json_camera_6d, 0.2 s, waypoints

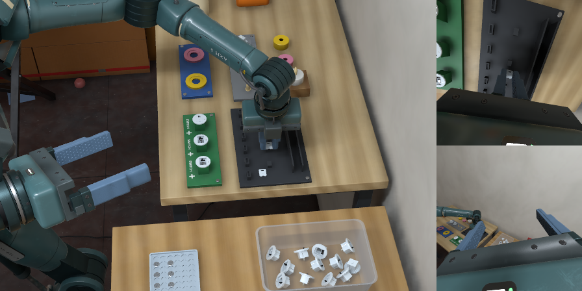R -120 14 884, 86 -35 37, 49 33 -81, 110. L 104 -6 1490, 1 55 83, 100 -5 2, 14. Base. Camera 1946, -3 -67 -75
{"right": {"position": [-0.120, 0.014, 0.884], "rotation": [-0.161, -0.878, -0.452, 0.485, 0.328, -0.810], "gripper": 0.110}, "left": {"position": [0.104, -0.006, 1.490], "rotation": [-0.052, -0.831, 0.554, 0.999, -0.052, 0.017], "gripper": 0.014}, "base": [0.000, 0.000, 0.000]}

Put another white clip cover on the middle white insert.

{"right": {"position": [-0.120, 0.014, 0.884], "rotation": [-0.161, -0.878, -0.452, 0.485, 0.328, -0.811], "gripper": 0.110}, "left": {"position": [0.065, -0.023, 1.477], "rotation": [-0.058, -0.812, 0.580, 0.998, -0.045, 0.037], "gripper": 0.010}, "base": [0.000, 0.000, 0.000]}
